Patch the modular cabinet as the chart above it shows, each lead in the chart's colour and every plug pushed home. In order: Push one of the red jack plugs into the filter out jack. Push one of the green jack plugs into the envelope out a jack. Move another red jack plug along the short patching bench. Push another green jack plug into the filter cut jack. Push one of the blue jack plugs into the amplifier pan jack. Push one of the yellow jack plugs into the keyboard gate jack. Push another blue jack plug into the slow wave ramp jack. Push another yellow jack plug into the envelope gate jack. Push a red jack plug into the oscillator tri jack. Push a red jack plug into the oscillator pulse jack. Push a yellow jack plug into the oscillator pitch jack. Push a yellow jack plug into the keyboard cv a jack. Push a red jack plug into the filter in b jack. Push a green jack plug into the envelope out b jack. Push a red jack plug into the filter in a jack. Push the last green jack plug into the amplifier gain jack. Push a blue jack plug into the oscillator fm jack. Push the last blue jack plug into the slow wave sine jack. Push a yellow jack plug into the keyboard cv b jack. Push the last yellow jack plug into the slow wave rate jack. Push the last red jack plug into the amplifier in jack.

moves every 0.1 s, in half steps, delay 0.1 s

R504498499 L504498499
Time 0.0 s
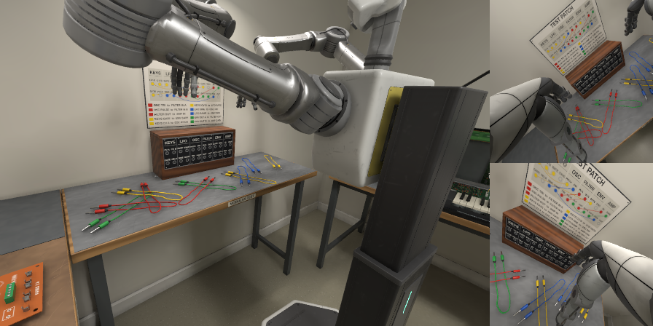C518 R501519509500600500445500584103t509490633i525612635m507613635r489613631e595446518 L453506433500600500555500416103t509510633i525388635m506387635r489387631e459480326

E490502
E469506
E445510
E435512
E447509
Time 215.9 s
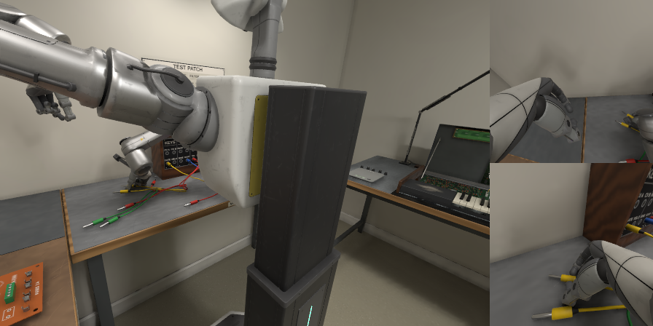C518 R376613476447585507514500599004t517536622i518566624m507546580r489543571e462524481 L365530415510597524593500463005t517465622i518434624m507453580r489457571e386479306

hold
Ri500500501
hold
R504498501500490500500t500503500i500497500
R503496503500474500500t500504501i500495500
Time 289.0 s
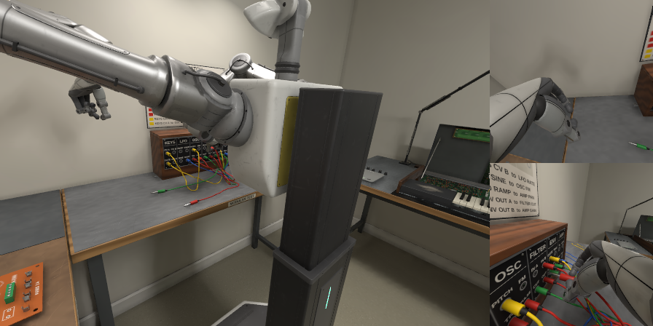C518 R461579525481583552575478563000t518539622i519561623m507548568r489546560e496479512 L382530429510597524593500463005t517465622i518434624m507453580r489457571e404480320

R496508507t503526488i505477486
Rt502520491i504482490m500501499r500501499
R501500498500500500500t501515494i502487493m500501498
R503498500t501513495i502488494
Rt501513495m499500500
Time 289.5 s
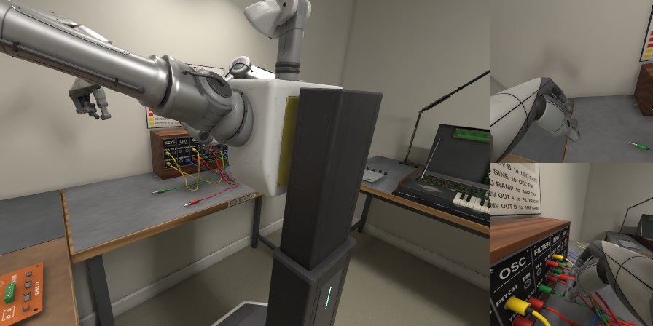C518 R460580527481583552575478563000t518539622i519562623m507549567r489547559e496482513 L382530429510597524593500463005t517465622i518434624m507453580r489457571e404480320

R502498501t501513495r500500501
R496500505498504499500t501513495m500499501
R491500508497508497500t501513495
R488500511497508497500t501513495
R488500511t501513495
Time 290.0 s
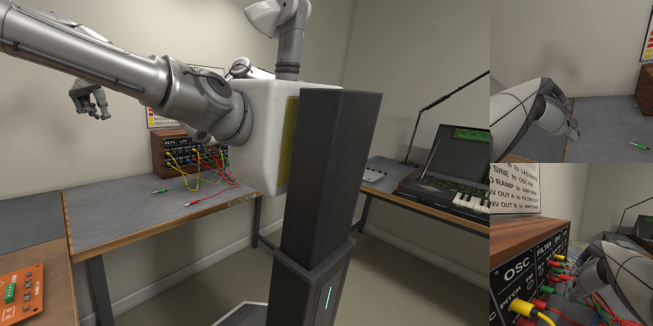C518 R458581528484584552577477560000t518539622i519562624m507549567r489547560e496483513 L382530429510597524593500463005t517465622i518434624m507453580r489457571e404480320

R492498509498502499500t501513495
R495498509t501513495
R496498507t501513495
R498498506t501513495
R499498504t501513495
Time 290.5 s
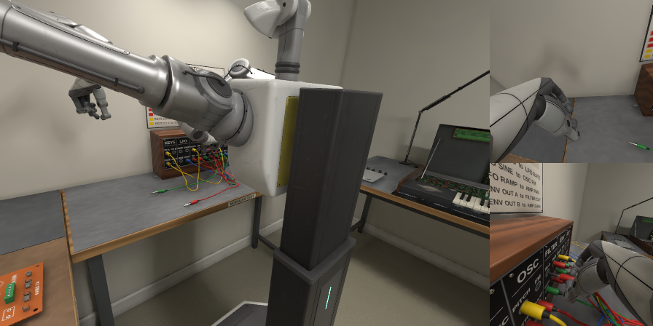C518 R456581531486585551577477559000t518539622i519562624m507548567r489547560e495485513 L382530429510597524593500463005t517465622i518434624m507453580r489457571e404480320

Rt501516493i503485492
Rt502519492i504482490
Rt502521490i504480488
Rt503525488i505476485
R504498498t503527486i506474483
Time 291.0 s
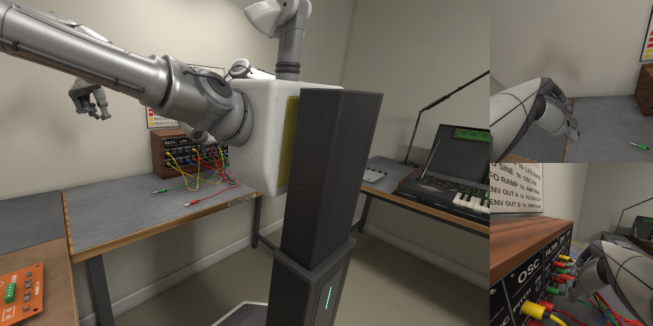C518 R456581531486585551577477559000t518539622i519562623m507548567r489547560e495485513 L382530429510597524593500463005t517465622i518434624m507453580r489457571e404479320

R508498494t503527486
R510500495500502500500t503525487i505477485
R508500497t502520491i504481490m500501499r500500499
R504500501500502500500t501515494i502487493
R499498504t501513495i502488494
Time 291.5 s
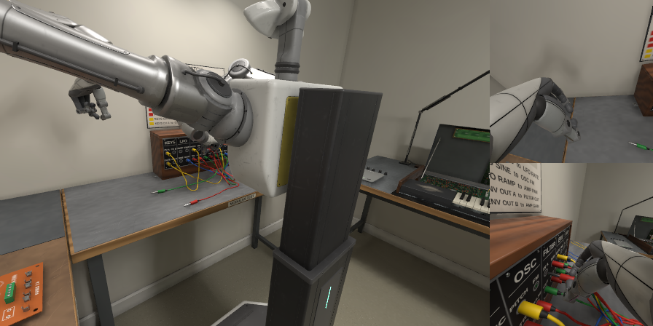C518 R457581530486585551578477559000t518539622i519562623m507549567r489547560e495485513 L382530429510597524593500463005t517465622i518434624m507453580r489457571e404480320

R496498507t501513495
R498498506t501513495m500499501r500500501
Rt501515494i503486493
Rt501517493i503484492
Rt502520491i504481489
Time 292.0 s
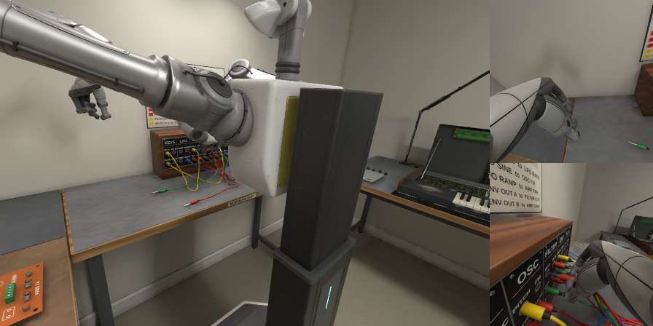C518 R456581531487585551578477558000t518539622i519562624m507549567r489547560e495485513 L382530429509597524593500463005t517465622i518434624m507453580r489457571e404480320

Rt502523489i504479487
Rt503526487i505476484
R504500498t503528486i506475484
R507498495502498501500t503528486i505475484
R508498494508492507500t503526488i505477486
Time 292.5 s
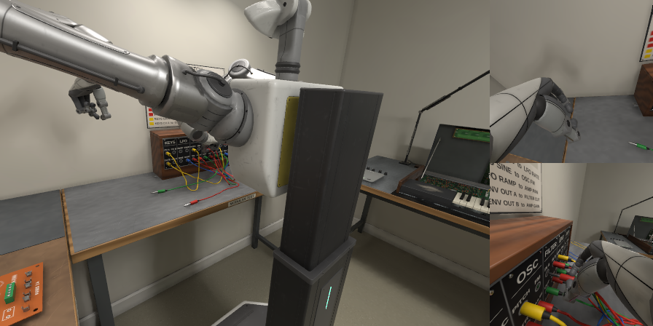C518 R456581531486585551578477558000t518539622i519562623m507548567r489547560e495485513 L382530429510597524593500463005t517465622i518434624m507453580r489457571e404479320

R507496492514486512500t502520491i504481490m500501499r500500499
R503496497511488509500t501515494i502487494
R500496503t501513495i502488495
R499498507t501513495
R498500509t501513495i502487494m500499501
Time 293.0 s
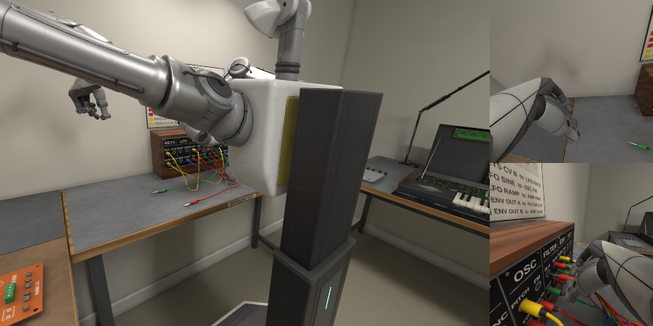C518 R456580530478580556575477563000t518539622i519562624m507549566r489547559e495483512 L382530429510597524593500463005t517465622i518434624m507453580r489457571e404480320

Rt501513494r500500501
Rt501513494
Rt501513494i503487493
Rt501513495
R503498500t501513495
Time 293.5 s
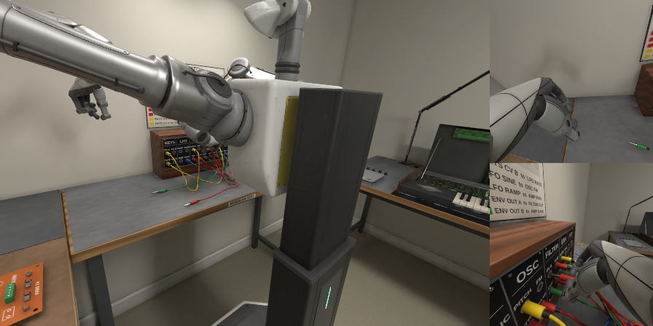C518 R455581531478580556575477562000t518539622i519562624m507548567r489547560e495484512 L382530429510597524593500463005t517465622i518434624m507453580r489457571e404480320

R500498503t501514494i502486492
R498498506t501517493i502483491
R496498507t502520491i503481489
R498498506t502519491
Rt502519491
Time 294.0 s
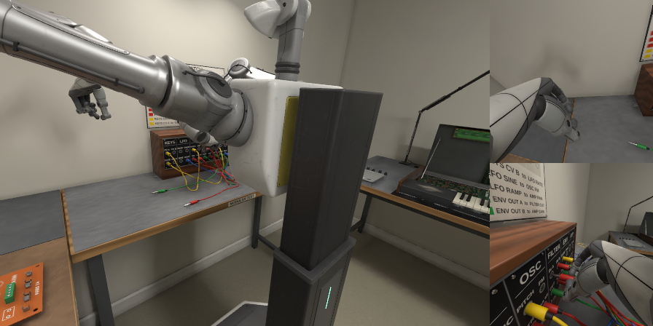C518 R454580532478580555575477562000t518540622i520562624m507548567r489547560e495484512 L382530429510597524593500463005t517465622i518434624m507453580r489457571e404480320

Rt502519492
Rt501513494i502487493r500500499
Rt501513495i502488494
Rt501513495
Rt501513495
R502498501t501513495r500500501
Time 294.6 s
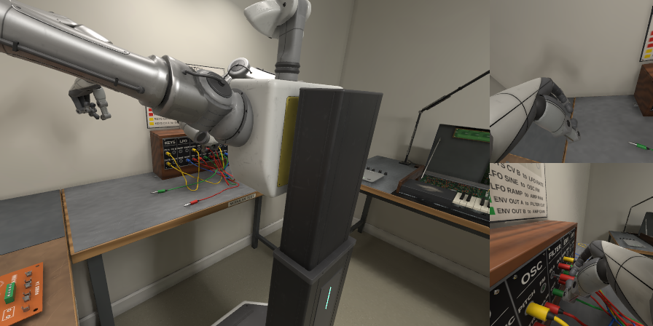C518 R454580532478580555575477563000t518539622i519562624m507548567r489547559e495484512 L382530429510597524593500463005t517465622i518434624m507453580r489457571e404480320

R499498504t501513495
R495500509t501513495
R495500509t501516493i503485492
R495498509t502519491i504482490
R496498507t502521490i504480488
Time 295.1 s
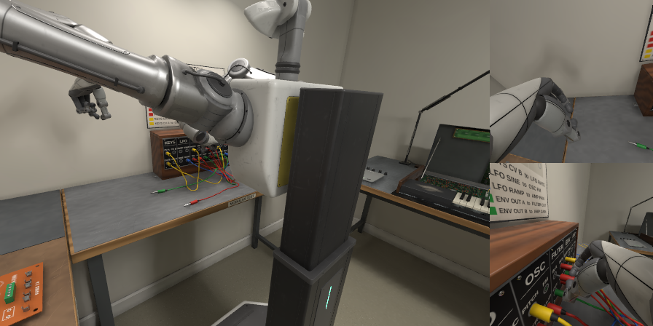C518 R453581534478580555575477562000t518539622i519562624m507548567r489547560e495484512 L382530429510597524593500463005t517465622i518434624m507453580r489457571e404480320

R498498506t503524488i505477486
R498498506t503526486i506475484
R496498507t503527486
R496498507t503527486
R496498507t503527486i506475484
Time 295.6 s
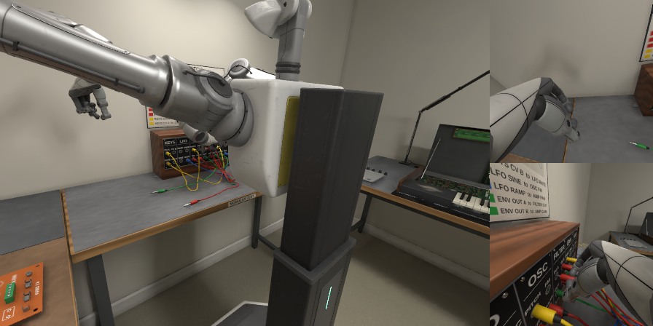C518 R453581535478580555575477562000t518540622i519562623m507548567r489547560e495485512 L382530429509597524593500463005t517465622i518434624m507453580r489457571e404479320

R494498510t503527486
R492498512t503528486
R491498513t503528486
R490498515t503528486
R488498516t503528486
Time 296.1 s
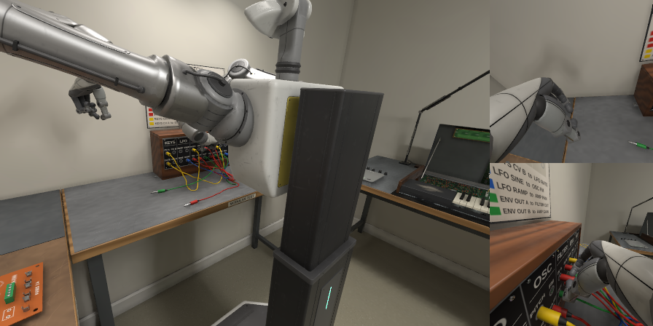C518 R451581536478580555575477562000t518539622i519562623m507548567r489547560e495485512 L382530429509597524593500463005t517465622i518434624m507453580r489457571e404479320

R490498515t503528486
R490498515t503527486i506474483
Rt503527486
Rt503527486
Rt503527486
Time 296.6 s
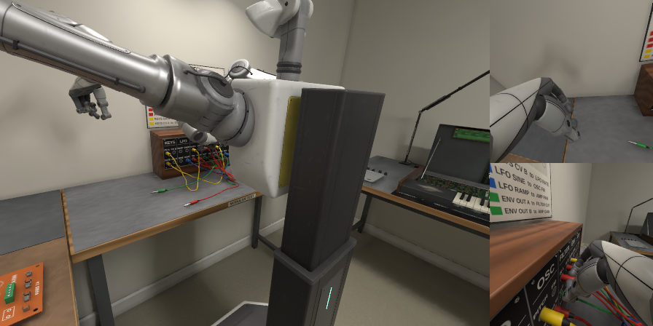C518 R451581537478581555575477563000t518539622i519562623m507548567r489547560e495486513 L382530429509597524593500463005t517465622i518434624m507453580r489457571e404479320

R492498512t502521491i504480488
R499498507t500507498i501493497
R506496502t500499500i500500501
R507496501500500500500i500501500
R507496498
R505490494t500500499i500502500
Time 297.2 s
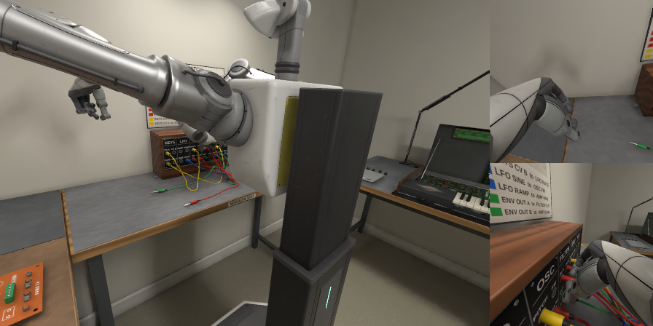C518 R451580537478580555574477563002t517537622i519562624m507548567r489547560e495485513 L382530430510597524593500463005t517465622i518434624m507453580r489457571e404479320

R508480488t500499500i500502500
R511466472
R511458454500498500500t500499500i500502500m500499503r500499502
R504456432499486502500m500499506r500498505
R496462414495470503500i499501500m500500507r500499505
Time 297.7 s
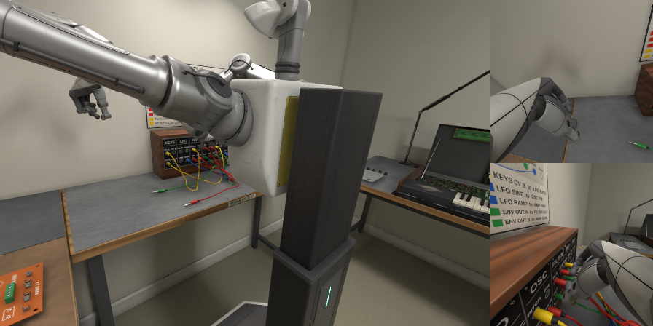C518 R453573530477580555574477564004t517536622i519565624m507548569r489547561e496480511 L382530429510597524593500463005t517465622i518434624m507453580r489457571e404480320

R482476405492456503500m500500507r500499506
R474492402492446503500m500500506r500499505
R467506410492440503500m500499504r500498505
R466516420489440504500m499500502
R466522430487440502500m499500502r500499502e496492489
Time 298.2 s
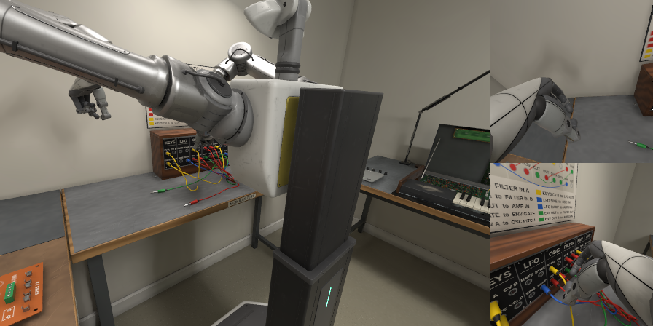C518 R445570505454582534539484591004t517536622i518566624m507547578r489544570e494471504 L382530429510597524593500463005t517465622i518434624m507453580r489457571e404479320

R466528433489438501500
R462536434490438499500
R460542436489440498500m500500501
R456554438489440498500
R456562440490440496500
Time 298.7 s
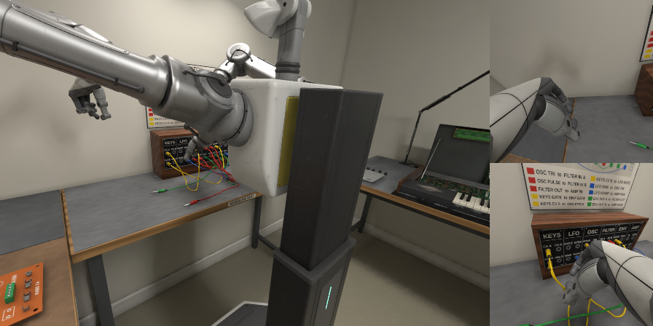C518 R434580486446584498486494599004t517536622i518566624m506547580r489543571e493472502 L382530429510597524593500463005t517465622i518434624m507453580r489457571e404479320

R461568450491448498500e484550510
R469566462494462498500e480552504
R480556477496478499500e483550504
R489544488497490500500e486542501
R495528496
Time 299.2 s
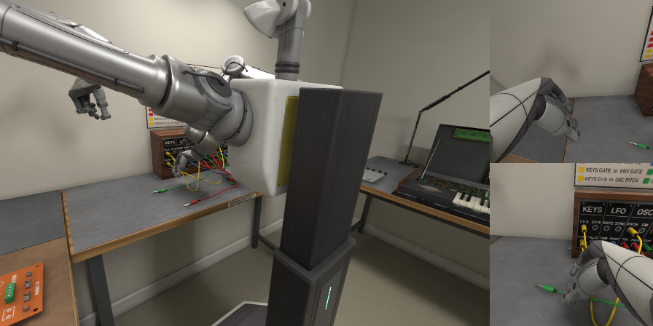C518 R425596475453585475453500588004t517536622i518566624m507547580r489543571e488483504 L382530429510597524593500463005t517465622i518434624m507453580r489457571e404479320

R498514499
hold
R503500500
hold
hold
R491504495e501518508
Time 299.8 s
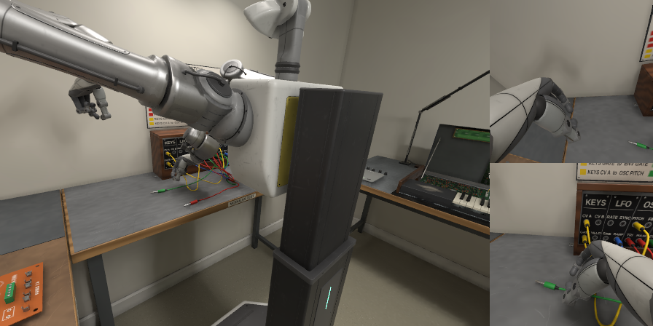C518 R424599474453585475453500588004t517536622i518566624m507547580r489543571e487487504 L382530429510597524593500463005t517465622i518434624m507453580r489457571e404479320

R479510487e498536511
R469522481e489546501
R463532478e479546484
R467540479
R476540485
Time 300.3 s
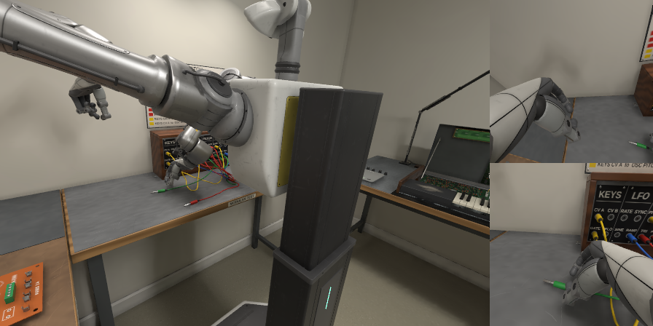C518 R417605470453585475453500588004t517536622i518566624m507547580r489543571e485495503 L382530429510597524593500463005t517465622i518434624m507453580r489457571e404479320

R489536491
R497528497
R503518500
R502508501
hold
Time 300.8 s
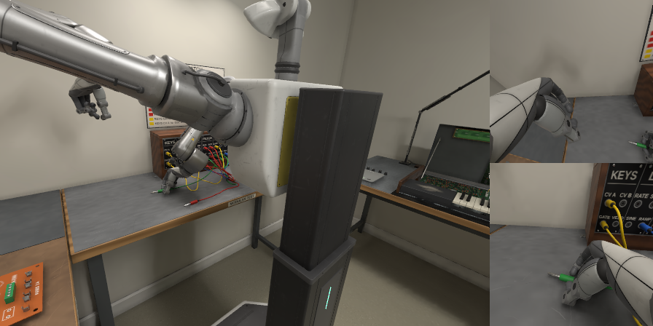C518 R414613469453585475453500588004t517536622i518566624m507547580r489543571e482504501 L382530429510597524593500463005t517465622i518434624m507453580r489457571e404479320

hold
hold
hold
hold
hold
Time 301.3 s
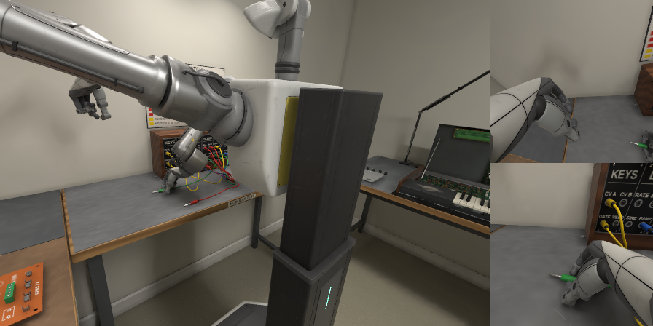C518 R414613469453585475453500588004t517536622i518566624m507547580r489543571e482504501 L382530429510597524593500463005t517465622i518434624m507453580r489457571e404479320

Rt500503500i500497500
Rt501504500i501495500
R503496500
Rt500503499i501496498
R503492500t501514494i502486492m500500498r500500498
R504486498t502520491i504481488m500500496r500500497
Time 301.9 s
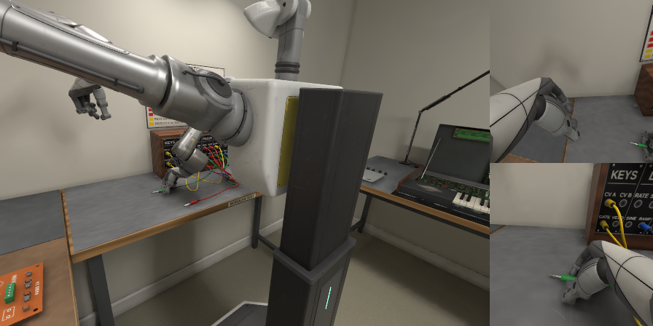C518 R414613469453585475453500588001t518538622i519564624m507547580r489543571e482504501 L382530429510597524593500463005t517465622i518434624m507453580r489457571e404479320

R504474498499500504500t501514494i502487493
R508462499496500507500t501512496i502489495m500500497r500500497
R516444500495500509500t501512496m500500497r500500497
R526428504495502509500t501512496m500500497r500500497e521446518
R539414513495510509500t501513495i502487494m500500497r500501497
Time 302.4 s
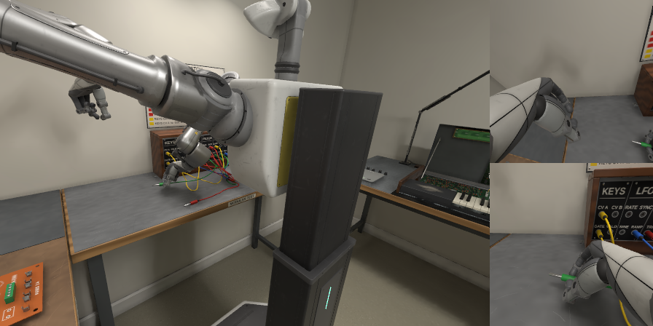C518 R416603468449582473453500588000t518539622i519563623m507547574r489543566e484499504 L382530429510597524593500463005t517465622i518434624m507453580r489457571e404479320

R554408523495518509500t501516494i503485492m500500497r500501497
R566410534496526507500t502519492i504482490m500500497r500501497
R576422543498534506500t502521490i504480488m500500497r500501497
R581434550499540504500t503524489i505477486m500501497e535454520
R586444557500544503500t503526487i506475484r500501498e534460519
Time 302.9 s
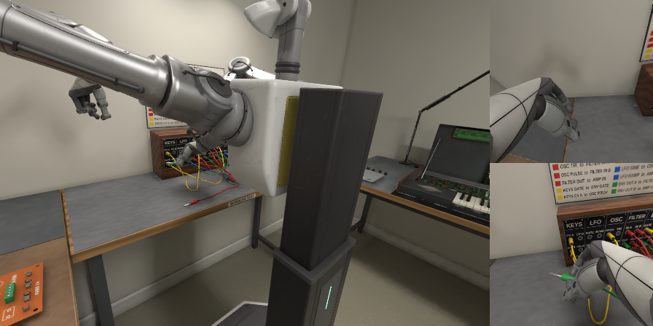C518 R431581477439577483473500596000t518540621i519562623m507547570r489545562e494483511 L382530429510597524593500463005t517465622i518434624m507453580r489457571e404479320

R586454560500546500500t503526487m500501499r500502499e534470519
R588462564500548500500t503527486m500501499e534478522
R588470569501550498500t503527487r500501500e534486525
R588476572500552497500t503527487e536490526
R588482575500554497500t503527487
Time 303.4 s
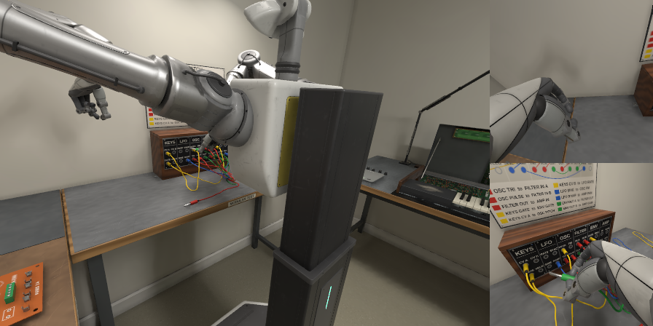C518 R453570494436577509514500599000t518540622i519562623m507548568r489547560e504475517 L382530429510597524593500463005t517465622i518434624m507453580r489457571e404479320

R586486575500552497500t503527486
R583492578500550494500t503527486
R583496581500548494500t503527486
R581502584497546495500t503527486
R578506587497544495500t503527486e569504539
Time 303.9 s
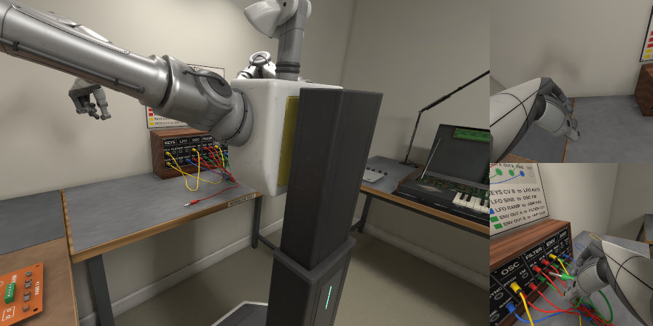C518 R475568515448579534555500584000t518540622i519562623m507549568r489547560e517474526 L382530429510597524593500463005t517465622i518434624m507453580r489457571e404479320

R572512590497538495500t503527486e572504536
R567516591497532495500t503524488i505478487
R560522595495522493500t503524489
R549528599495512493500t503524488
R531532589495504496500t502522490i504480489
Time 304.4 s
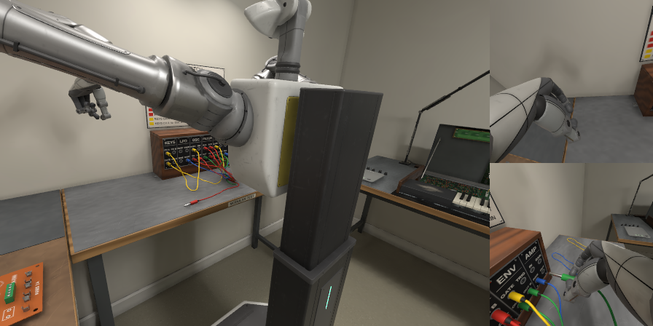C518 R492572539463583543576500565000t518540622i519562623m507549568r489547560e538475536 L382530429510597524593500463005t517465622i518434624m507453580r489457571e404480320

R513532576495502496500t503524488i505478487
R498526554495500496500t503527486i505475484
R492520536t503527486
R491512519t503527486
R495506509500500500500t503525487i505477486
